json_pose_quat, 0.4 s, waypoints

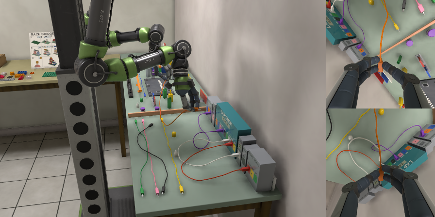R 347 -201 995, 40 5 -92, 56 78 28, 5, tips 0 -11 145, 12 11 146, -12 11 147. L 298 169 995, 40 -18 -90, -64 65 -41, 5, tips 0 11 145, 12 -10 147, -12 -11 147. Base. Camera 70 -1223 1508, 13 89 -44, 99 -16 -2
{"right": {"position": [0.347, -0.201, 0.995], "rotation": [0.183, 0.318, 0.926, 0.090], "gripper": 0.005, "thumb": [0.000, -0.011, 0.145], "index": [0.012, 0.011, 0.146], "middle": [-0.012, 0.011, 0.147]}, "left": {"position": [0.298, 0.169, 0.995], "rotation": [0.153, -0.387, 0.894, -0.165], "gripper": 0.005, "thumb": [0.000, 0.011, 0.145], "index": [0.012, -0.010, 0.147], "middle": [-0.012, -0.011, 0.147]}, "base": [0.000, 0.000, 0.000]}

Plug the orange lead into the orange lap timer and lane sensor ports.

{"right": {"position": [0.411, -0.120, 0.995], "rotation": [0.157, 0.149, 0.971, 0.100], "gripper": 0.000, "thumb": [0.000, -0.004, 0.142], "index": [0.012, 0.003, 0.143], "middle": [-0.012, 0.004, 0.144]}, "left": {"position": [0.365, 0.209, 0.995], "rotation": [0.123, -0.269, 0.947, -0.128], "gripper": 0.000, "thumb": [0.000, 0.001, 0.141], "index": [0.012, -0.002, 0.143], "middle": [-0.012, -0.001, 0.143]}}
